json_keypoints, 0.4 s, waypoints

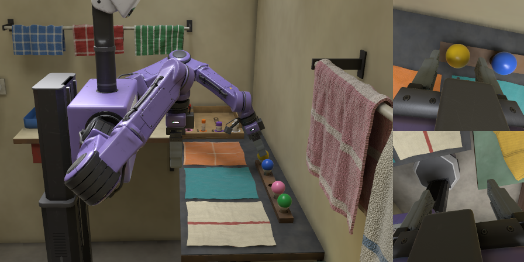R 270 -289 272, 0 0 -100, 0 -100 0, 94. L 589 210 82, 41 1 -91, 0 -100 0, 63. Base. Camera 283 -1377 735, 3 94 -34, 100 -3 1
{"right": {"points": [269.7, -288.5, 391.8, 269.8, -231.5, 271.8, 269.7, -345.5, 271.8]}, "left": {"points": [539.2, 208.9, 191.4, 589.2, 168.1, 82.0, 588.8, 251.0, 82.4]}, "base": [0.0, 0.0, 0.000]}

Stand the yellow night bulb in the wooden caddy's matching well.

{"right": {"points": [269.3, -288.3, 391.9, 269.4, -231.2, 271.9, 269.2, -345.2, 271.8]}, "left": {"points": [548.4, 209.3, 164.7, 599.1, 168.2, 55.8, 598.7, 251.1, 55.8]}}
